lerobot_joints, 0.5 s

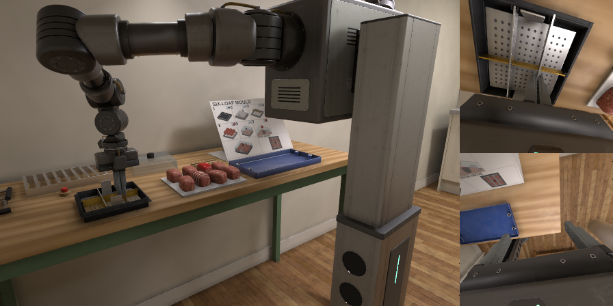R joints -29 127 23 115 -65 24 137, 427 -467 1163, 0 0 -100, 0 -100 0, 110. L joints 93 69 -119 105 -64 -5 -59, 411 493 925, -1 -1 -100, -6 -100 1, 1. Torso joints 838. Base. Camera -410 699 1237, 77 -58 -25, -60 -80 -2
{"right_j1.pos": -29.1, "right_j2.pos": 127.4, "right_j3.pos": 22.9, "right_j4.pos": 114.9, "right_j5.pos": -65.1, "right_j6.pos": 24.0, "right_j7.pos": 137.2, "right_grip.pos": 100, "left_j1.pos": 92.6, "left_j2.pos": 68.5, "left_j3.pos": -119.1, "left_j4.pos": 104.9, "left_j5.pos": -63.9, "left_j6.pos": -5.3, "left_j7.pos": -58.7, "left_grip.pos": 1, "t1.pos": 838.0, "forward.pos": 0.0, "left.pos": 0.0, "turn_left.pos": 0.0}

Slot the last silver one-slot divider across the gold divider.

{"right_j1.pos": -29.0, "right_j2.pos": 127.3, "right_j3.pos": 22.9, "right_j4.pos": 115.0, "right_j5.pos": -65.1, "right_j6.pos": 24.0, "right_j7.pos": 137.2, "right_grip.pos": 100, "left_j1.pos": 90.7, "left_j2.pos": 68.2, "left_j3.pos": -119.3, "left_j4.pos": 104.4, "left_j5.pos": -61.9, "left_j6.pos": -6.2, "left_j7.pos": -58.9, "left_grip.pos": 0, "t1.pos": 838.0, "forward.pos": 0.0, "left.pos": 0.0, "turn_left.pos": 0.0}
